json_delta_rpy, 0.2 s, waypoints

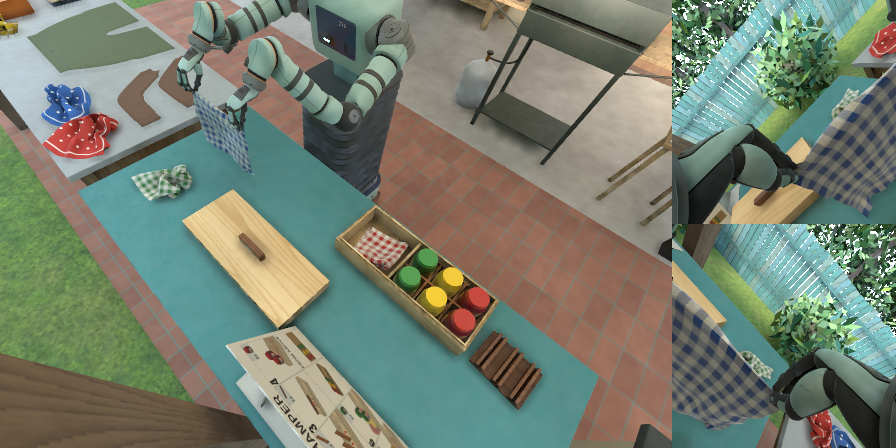R 622 -124 1037, 10 0 -99, 99 0 10, 0, tips 13 35 102, 17 47 104, 3 48 104. L 624 101 1037, 9 -1 -100, -100 0 -9, 0, tips 12 -33 105, 17 -43 106, 4 -41 106. Base. Camera 1006 773 1646, -45 -33 -83, -68 73 7

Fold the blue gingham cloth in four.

{"right": {"position": {"x": 0.0, "y": -0.2, "z": 0.0}, "thumb": {"thumb_x": 0.8, "thumb_y": 4.4, "thumb_z": -1.4}, "index": {"index_x": -0.5, "index_y": -3.7, "index_z": -1.0}, "middle": {"middle_x": 0.1, "middle_y": -1.8, "middle_z": -0.7}}, "left": {"position": {"x": 0.0, "y": 0.2, "z": 0.0}, "thumb": {"thumb_x": 2.3, "thumb_y": -14.7, "thumb_z": -4.9}, "index": {"index_x": -0.4, "index_y": 10.1, "index_z": -3.7}, "middle": {"middle_x": 0.3, "middle_y": 4.7, "middle_z": -2.5}}}
